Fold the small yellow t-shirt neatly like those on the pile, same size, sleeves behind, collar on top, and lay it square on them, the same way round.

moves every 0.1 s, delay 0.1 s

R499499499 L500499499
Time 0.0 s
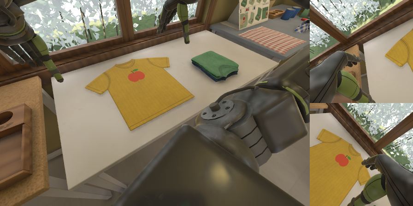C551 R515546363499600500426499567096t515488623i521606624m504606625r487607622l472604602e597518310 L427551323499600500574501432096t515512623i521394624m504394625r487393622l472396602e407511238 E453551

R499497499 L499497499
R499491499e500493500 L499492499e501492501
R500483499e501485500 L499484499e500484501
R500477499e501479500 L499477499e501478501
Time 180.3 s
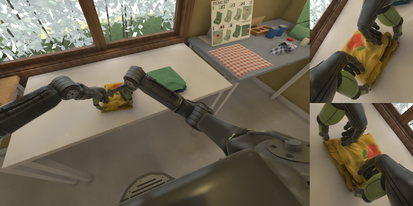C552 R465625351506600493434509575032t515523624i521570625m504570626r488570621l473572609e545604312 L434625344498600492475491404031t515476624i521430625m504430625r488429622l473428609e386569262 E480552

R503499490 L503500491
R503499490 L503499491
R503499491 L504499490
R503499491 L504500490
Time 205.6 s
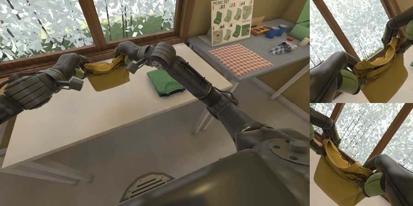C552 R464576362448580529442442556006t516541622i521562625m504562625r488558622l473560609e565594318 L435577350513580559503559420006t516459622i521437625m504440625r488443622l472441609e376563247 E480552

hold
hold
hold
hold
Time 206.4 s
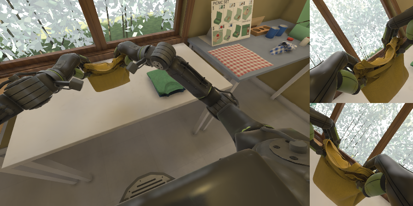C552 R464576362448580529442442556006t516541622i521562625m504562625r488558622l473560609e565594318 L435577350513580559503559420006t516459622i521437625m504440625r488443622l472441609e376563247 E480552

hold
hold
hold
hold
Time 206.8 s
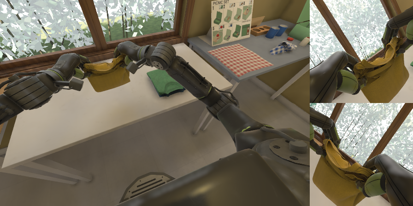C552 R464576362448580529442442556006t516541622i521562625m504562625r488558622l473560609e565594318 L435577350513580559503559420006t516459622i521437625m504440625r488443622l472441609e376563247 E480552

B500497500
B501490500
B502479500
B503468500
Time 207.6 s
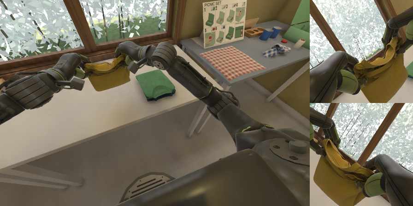C552 R465576362448580529442442556006t516541622i521562625m504562625r488558622l473560609e563594317 L436577350513580559503559420006t516459622i521437625m504440625r488443622l472441609e374563247 E480552

B505438500
B505437500
B505439500
B504443500
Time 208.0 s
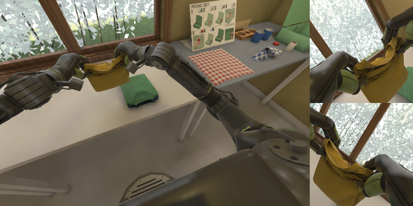C552 R464576362448580529442442556006t516541622i521562625m504562625r488558622l473560609e562594317 L435577350513580559503559420006t516459622i521437625m504440625r488443622l472441609e373563246 E480552

B504449500
B504457500
R498499498 B503466500
B502477500
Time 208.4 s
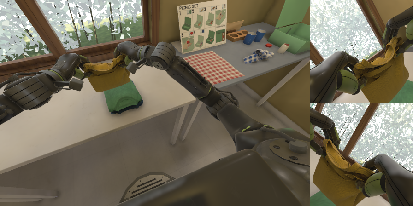C552 R463576361448580529442441556006t516541622i521562625m504562625r488558622l473560609e562594317 L435577349512580559503559419006t516459622i521437625m504440625r488443622l472441609e373563246 E480552

B501488500
hold
hold
hold
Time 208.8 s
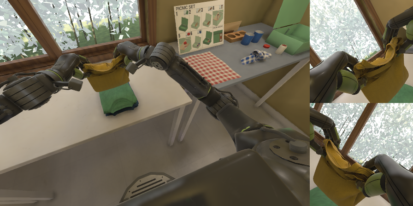C552 R463576361448580529441442556006t516541622i521562625m504562625r488558622l473560609e564594318 L435577349513580559504559420006t516459622i521437625m504440625r488443622l472441609e375563247 E480552

hold
hold
hold
hold
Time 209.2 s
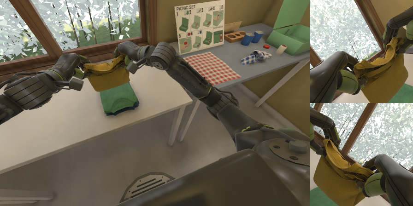C552 R464576362448580529442442556006t516541622i521562625m504562625r488558622l473560609e565594318 L435577350513580559503559420006t516459622i521437625m504440625r488443622l472441609e376563247 E480552

hold
hold
R498501505 L498501505
R496503512 L495503511
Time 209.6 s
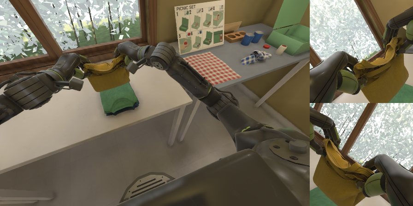C552 R464576362448580529442442556006t516541622i521562625m504562625r488558622l473560609e565594318 L435577350513580559503559420006t516459622i521437625m504440625r488443622l472441609e376563247 E480552

R495503514 L494504513
R495503514 L495503513
R495503514 L495503513
R495503513 L494503512
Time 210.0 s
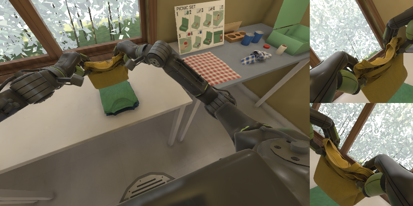C552 R461578368448580529441442556006t516541622i521562625m504562625r488558622l473560609e563594319 L432579356513580559503559419006t516459622i521437625m504440625r488443622l472441609e377564249 E480552

R495503513500499500500 L494503512500499500500
R495503513 L494503513
R496503514 L494503513
R496503514 L495502512
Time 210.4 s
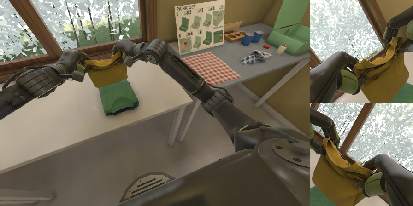C552 R458580375448581528441442556006t516541622i521562625m504562625r488558622l473560609e560592320 L429582362512580559504559419006t516459622i521437625m504440625r488443622l472441609e378564252 E480552

R496504512t500511496 L495503512
R496504511 L495503511
R496504511 L495504510e503499506
R496504510 L496504510e503498506
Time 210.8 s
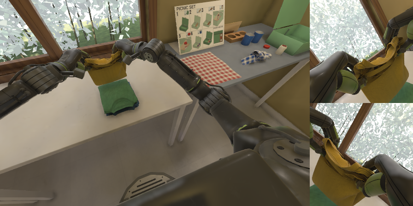C552 R456582381448581528441442556006t516541622i521562625m504562625r488558622l473560609e557591321 L427584367512580559504559419006t516459622i521437625m504440625r488443622l472441609e380565255 E480552

R496505510l500499500 L495504510
R496504511 L495504510501499500500
R496504511 L496505511
R497504510 L496504510
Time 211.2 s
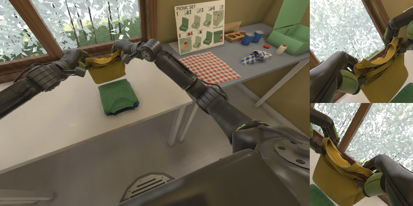C552 R454584386448581528441442556006t516541622i521562625m504562625r488558622l473559609e554590322 L425586372512580559504559420006t516459622i521437625m504440625r488443622l472441609e382565257 E480552

R498504507 L497504506
R499504503 L499504503500500500500
R500504501 L499503501
R500505501 L499503501
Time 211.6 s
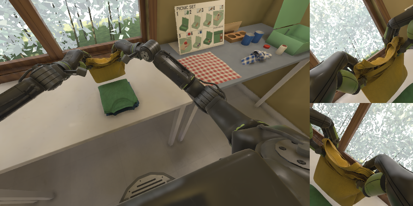C552 R453587389448580528441442556006t516541622i521562625m504562625r488558622l473559609e552589322 L424588375512580559505559420006t516459622i521437625m504440625r488443622l472441609e383566259 E480552

R500505501 L499504501
R500504501 L500504501
R500504502 L500504502
R500503501 L499504502
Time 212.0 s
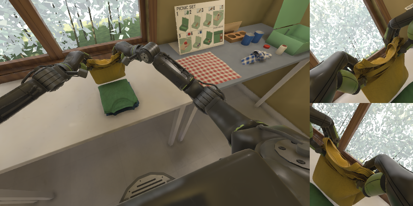C552 R452589390448580529441442556006t516541622i521562625m504562625r488558622l473559609e552590322 L423591376512580559504559420006t516459622i521437625m504440625r488443622l472441609e384567259 E480552

R500502500
hold
hold
R501498499
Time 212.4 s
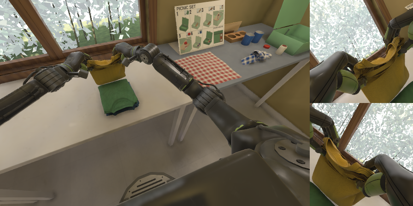C552 R452590390448580529441442556006t516541622i521562625m504562625r488558622l473559609e551590322 L423592377512580559504559420006t516459622i521437625m504440625r488443622l472441609e384568260 E480552

hold
hold
R501498499 L501498498
R501497499 L501497497
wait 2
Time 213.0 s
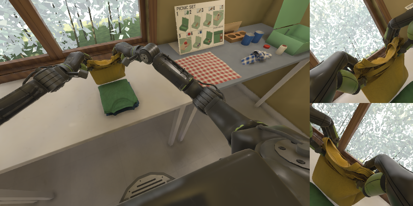C552 R452590390448580529441442556006t516541622i521562625m504562625r488558622l473559609e551590322 L423592376512580559504559420006t516459622i521437625m504440625r488443622l472441609e384568259 E480552

L501499499
hold
R501499499
R502501498 L501501498
R502504496 L502504497
R502505496 L502505496
R502505497 L502505496
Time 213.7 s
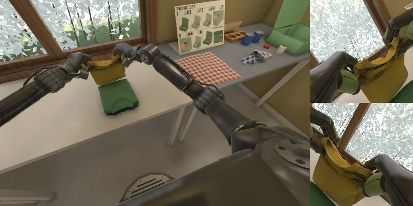C552 R452591389448580529441442556006t516541622i521562625m504562625r488558622l473559609e552591322 L423593376512580559504559420006t516459622i521437625m504440625r488443622l472441609e384569259 E480552

R502505496 L501504496
R502505496 L501504496
R503505494 L502506494
R504506492501499501500 L504507491
